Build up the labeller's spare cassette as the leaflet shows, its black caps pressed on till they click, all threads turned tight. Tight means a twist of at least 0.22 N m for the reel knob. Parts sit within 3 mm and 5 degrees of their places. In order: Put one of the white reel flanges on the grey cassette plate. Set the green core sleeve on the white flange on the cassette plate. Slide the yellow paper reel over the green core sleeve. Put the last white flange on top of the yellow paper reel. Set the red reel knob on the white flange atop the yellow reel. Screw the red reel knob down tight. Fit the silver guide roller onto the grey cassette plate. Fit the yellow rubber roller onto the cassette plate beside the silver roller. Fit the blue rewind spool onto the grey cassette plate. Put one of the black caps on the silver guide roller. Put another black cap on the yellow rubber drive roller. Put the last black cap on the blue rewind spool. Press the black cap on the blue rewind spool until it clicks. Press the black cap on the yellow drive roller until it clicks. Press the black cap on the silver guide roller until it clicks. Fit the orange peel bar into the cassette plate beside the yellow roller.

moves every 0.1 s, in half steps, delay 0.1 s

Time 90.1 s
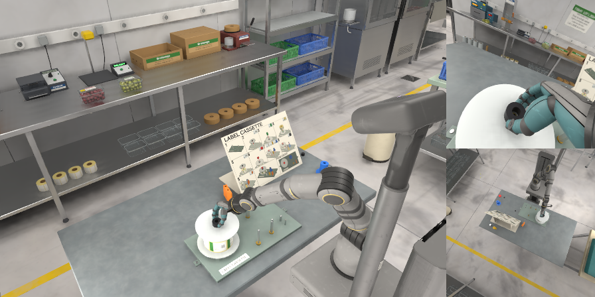C533 R483730474464592486460499592030t513517605i518560605m504560605e568645421

Rt501517496
hold
hold
R502500504
R502504504
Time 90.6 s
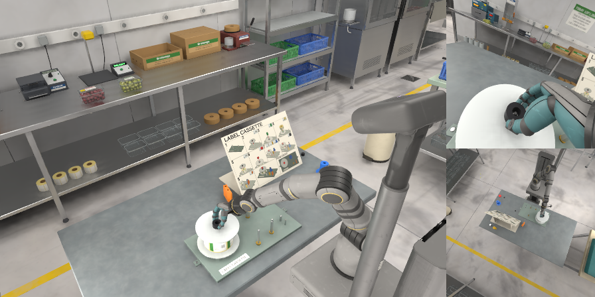C533 R484731474463592485460499592030t513517605i517560605m503560605e568645423

R502508504
R502512504501500499500
R502514504
R501516501
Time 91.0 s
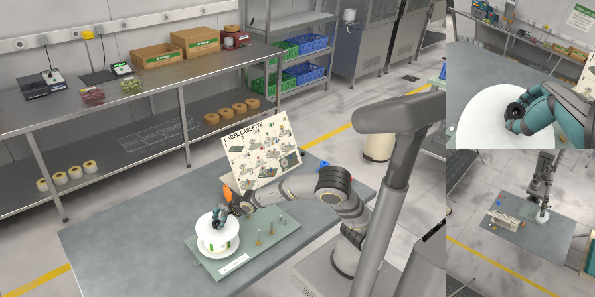C533 R484733474464592485460499592030t513517605i517560605m503560605e567645423

R501516501
R501516501
R503512503
R503508503t500517496
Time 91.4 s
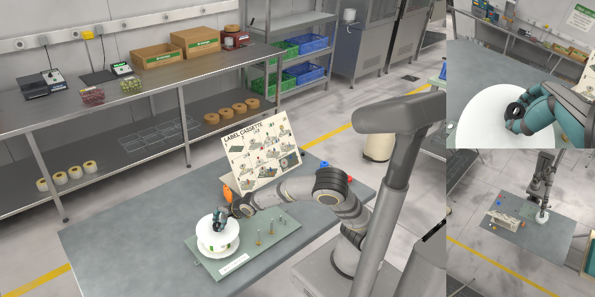C533 R484736474464592485460499592030t513517605i517560605m503560605e565647423

hold
hold
hold
R501500501t499513497i500492498m501496499
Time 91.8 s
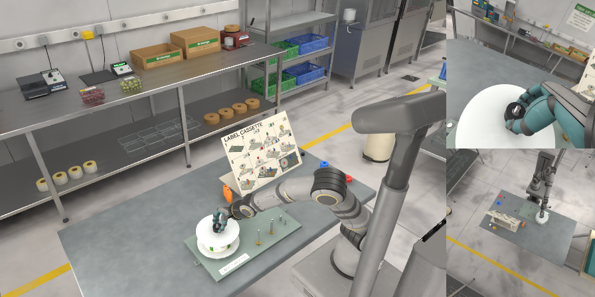C533 R484737474464592485460499591030t513517605i517560605m503560605e565647423

Rt500504500i500497500m500499500
Rt500499500i500501500m500501500
Rt500499500i500501500m500501500
Rt500498500i500502500m500502500
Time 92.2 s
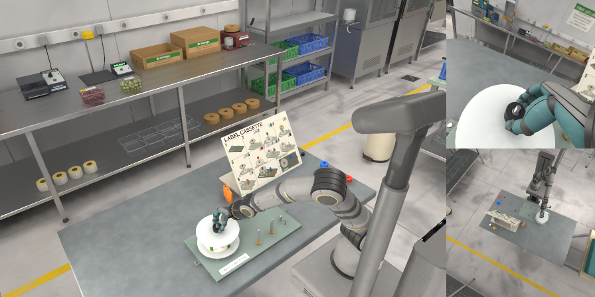C533 R484737474464592485460499592032t513516605i517561605m503561605e565647423

Rt500498500i500502500m500503500
Rt500494500i500506500m500506500
Ri500506500m500509500
Rm500509500
